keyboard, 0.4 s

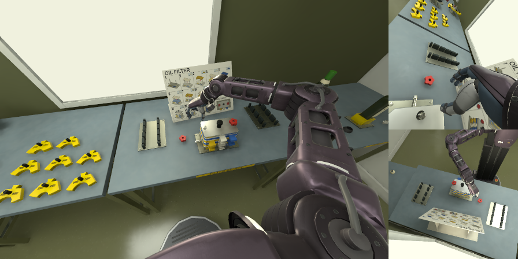R 7 440 445, 6 100 -3, -93 7 37, 50, tips 12 7 104, 20 70 105, 5 70 105, -8 34 55, -18 33 50. Base. Head -20 50. Camera 601, 0 77 64, 100 0 0

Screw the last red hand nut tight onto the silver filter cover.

> a54 f64 s18 i1 q13 j3
